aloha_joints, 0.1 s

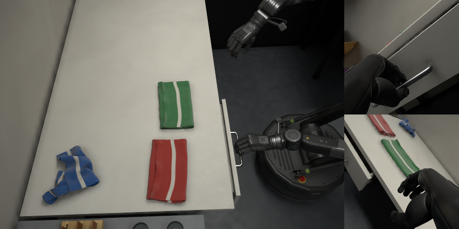R joints 42 45 -42 118 45 -70 23, 480 -147 926, 12 7 -99, 86 49 14, 40, tips 15 19 124, 21 74 125, 4 74 125, -12 75 121, -28 77 109. L joints 1 19 -26 86 -77 -23 98, 507 192 703, 67 0 -74, -74 1 -67, 0, tips 15 -38 124, 21 -53 125, 4 -52 125, -12 -56 121, -28 -53 109. Torso joints 302. Base. Camera 763 750 1833, 2 -55 -84, -100 3 -4
[0.012, 0.330, -0.461, 1.497, -1.342, -0.406, 1.710, 0.00, 0.015, -0.038, 0.124, 0.021, -0.053, 0.125, 0.004, -0.052, 0.125, -0.012, -0.056, 0.121, -0.028, -0.053, 0.109, 0.735, 0.777, -0.735, 2.057, 0.784, -1.214, 0.410, 0.41, 0.015, 0.019, 0.124, 0.021, 0.074, 0.125, 0.004, 0.074, 0.125, -0.012, 0.075, 0.121, -0.028, 0.077, 0.109, 0.302, 0.000, 0.000, 0.000]

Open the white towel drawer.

[-0.048, 0.344, -0.453, 1.561, -1.347, -0.420, 1.714, 0.00, 0.020, -0.071, 0.107, 0.020, -0.037, 0.117, 0.005, -0.043, 0.120, -0.012, -0.053, 0.120, -0.027, -0.051, 0.109, 0.734, 0.777, -0.735, 2.058, 0.784, -1.213, 0.410, 0.42, 0.015, 0.019, 0.125, 0.021, 0.074, 0.125, 0.004, 0.074, 0.125, -0.012, 0.075, 0.121, -0.028, 0.077, 0.109, 0.302, 0.000, 0.000, 0.000]
